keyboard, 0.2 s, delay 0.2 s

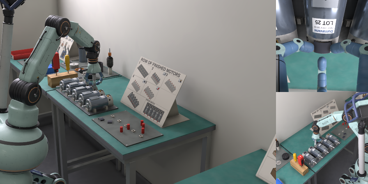R -263 848 2286, 3 100 0, -10 0 99, 29, tips 0 -25 133, 21 14 133, -15 9 130. Base. Camera 1722, 0 36 93, 100 0 0

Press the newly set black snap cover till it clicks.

> a4 r4 s3 j1 z10 thumb 0 1 -1 index -2 -2 0 middle -5 1 2
